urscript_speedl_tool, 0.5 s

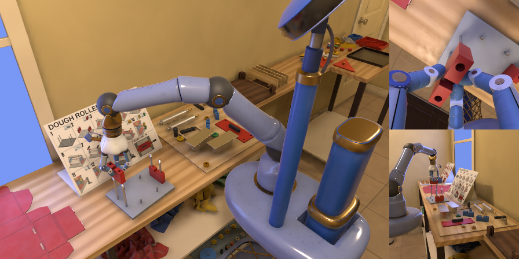R -271 733 797, -4 100 -6, 67 7 73, 12, tips 0 -21 146, 7 8 142, -6 8 142. Base. Camera 909, 0 58 82, 100 1 0

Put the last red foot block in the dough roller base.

speedl(in_tool([-0.001, 0.003, 0.024, 0.00, 0.00, 0.00]), a=5)
rq_move(255)
set_thumb([0.000, 0.000, 0.000])
set_index([0.000, 0.000, 0.000])
set_middle([0.000, 0.000, 0.000])
set_base([0.000, 0.000, 0.000])
